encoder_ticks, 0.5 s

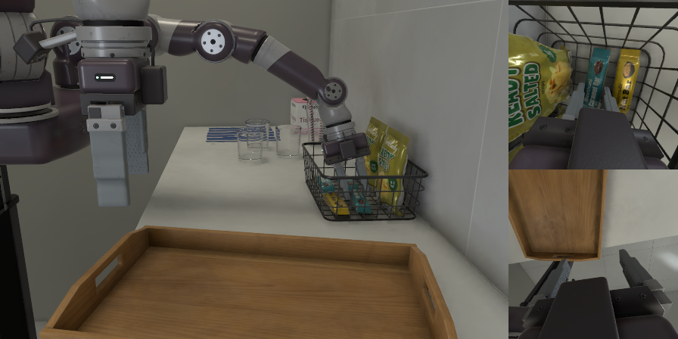R joints 50 17 11 111 0 41 -50, 293 -461 224, 0 0 -100, 0 -100 0, 94. L joints -11 86 -5 39 16 43 -93, 677 20 34, 25 -24 -94, -96 4 -26, 33. Torso joints 830. Camera 404 -930 369, 5 96 -28, 100 -5 0
2613,2241,2171,3311,2048,2516,1483,94,1918,3029,1994,2493,2233,2540,989,33,830

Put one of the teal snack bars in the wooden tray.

2614,2241,2171,3311,2048,2516,1482,94,1913,2766,2067,2750,2253,2478,966,27,830
